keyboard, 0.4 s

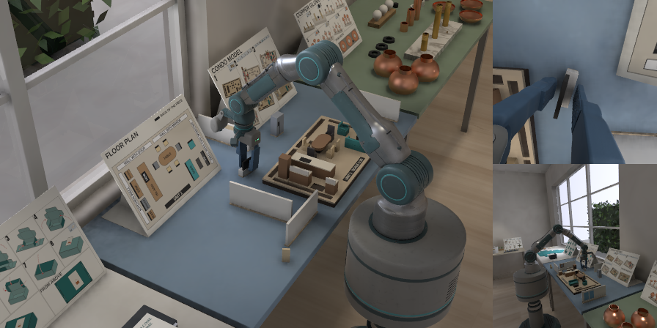R -19 1428 1996, 0 100 0, -73 0 68, 32. Base. Camera 1463, 0 58 81, 100 1 0

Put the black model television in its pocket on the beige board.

> d1 f10 s1 x18
